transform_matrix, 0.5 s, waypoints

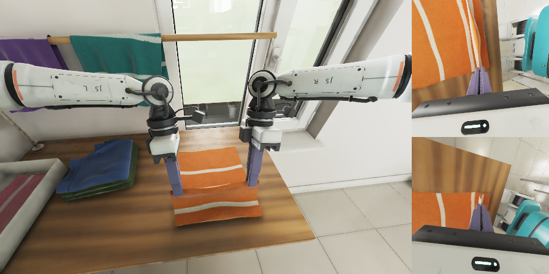R 399 -130 79, -40 3 -92, -91 -13 39, 3. L 370 76 78, -38 -12 -92, -92 -10 39, 3. Base. Head 0 42. Camera 154 0 467, 74 0 -67, 0 -100 0
right matrix: 0.107 -0.911 -0.398 0.399 -0.991 -0.128 0.026 -0.130 -0.074 0.392 -0.917 0.079; gripper: 0.003
left matrix: 0.138 -0.915 -0.378 0.370 -0.988 -0.100 -0.119 0.076 0.071 0.390 -0.918 0.078; gripper: 0.003
base: 0.000 0.000 0.000
head: 0.000 0.734

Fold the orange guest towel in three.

right matrix: 0.104 -0.859 -0.501 0.428 -0.992 -0.125 0.008 -0.126 -0.069 0.496 -0.865 0.044; gripper: 0.000
left matrix: 0.137 -0.863 -0.486 0.400 -0.988 -0.084 -0.130 0.080 0.071 0.498 -0.864 0.043; gripper: 0.000
head: -0.002 0.733
